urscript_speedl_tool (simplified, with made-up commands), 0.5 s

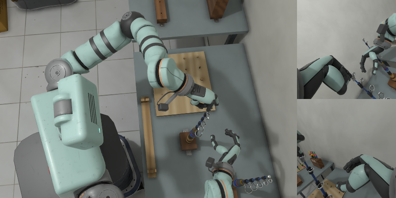R 231 894 201, -28 50 82, 95 0 32, 38, tips 13 14 104, 18 64 105, 4 65 105. L 176 804 262, 31 94 -16, -93 33 17, 0, tips 18 -38 68, 14 -40 105, 5 -37 62. Base. Camera 1305, 0 94 34, 100 0 0

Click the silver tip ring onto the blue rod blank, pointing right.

right: speedl(in_tool([-0.001, 0.001, 0.000, 0.00, 0.00, 0.00]), a=5)
right: rq_move(134)
right: set_thumb([0.000, 0.000, 0.000])
right: set_index([0.000, 0.000, 0.000])
right: set_middle([0.000, 0.000, 0.000])
left: speedl(in_tool([-0.001, -0.003, -0.007, 0.00, 0.00, 0.00]), a=5)
left: rq_move(255)
left: set_thumb([0.000, 0.000, 0.000])
left: set_index([0.000, 0.000, 0.000])
left: set_middle([0.000, 0.000, 0.000])
set_base([0.000, 0.000, 0.000])
